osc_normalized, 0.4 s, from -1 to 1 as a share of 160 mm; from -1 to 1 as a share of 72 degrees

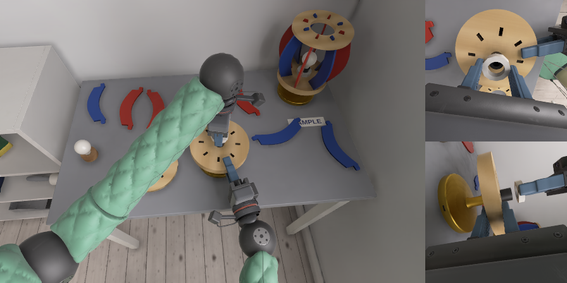R 685 117 88, 62 79 0, 0 0 100, 22. L 725 168 148, 0 -1 -100, -90 -43 0, 46. Base. Camera 425 -6 697, 42 28 -86, 55 -84 0

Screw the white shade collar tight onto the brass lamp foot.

[0.000, 0.000, 0.000, 0.000, 0.000, 0.000, 1.00, -0.017, -0.012, -0.053, 0.034, -0.068, 0.008, 0.25, 0.000, 0.000, 0.000]
